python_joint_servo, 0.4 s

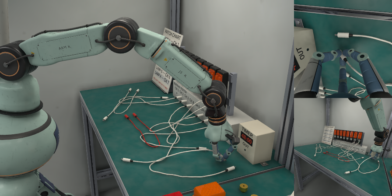R joints 28 64 58 12 42 168, 602 -317 30, 19 -1 -98, -89 41 -17, 7, tips 0 -13 144, 8 3 146, -13 6 146. Torso joints 280. Base. Camera 23 -1136 681, 32 86 -40, 94 -35 -2
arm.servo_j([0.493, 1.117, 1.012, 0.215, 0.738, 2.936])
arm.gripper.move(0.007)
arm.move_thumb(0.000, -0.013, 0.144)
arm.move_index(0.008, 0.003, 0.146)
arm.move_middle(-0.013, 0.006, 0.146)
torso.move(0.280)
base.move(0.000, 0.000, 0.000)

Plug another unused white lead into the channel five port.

arm.servo_j([0.494, 0.882, 1.317, 0.197, 0.696, 2.928])
arm.gripper.move(0.008)
arm.move_thumb(0.000, 0.001, 0.136)
arm.move_index(-0.020, -0.005, 0.126)
arm.move_middle(0.014, -0.007, 0.127)
